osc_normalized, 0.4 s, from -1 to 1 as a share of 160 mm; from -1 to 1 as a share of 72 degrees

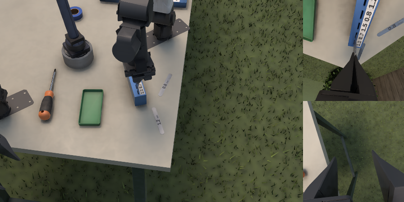R 346 -349 115, 36 35 -87, 65 -76 -4, 75. L 262 69 99, 26 -9 -96, 33 95 0, 0. Camera 898 -306 970, -50 34 -80, 55 83 0

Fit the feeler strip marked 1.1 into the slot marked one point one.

[0.000, 0.000, 0.000, 0.000, 0.000, 0.000, -1.00, -0.002, 0.001, 0.000, 0.000, 0.000, 0.000, 0.41]
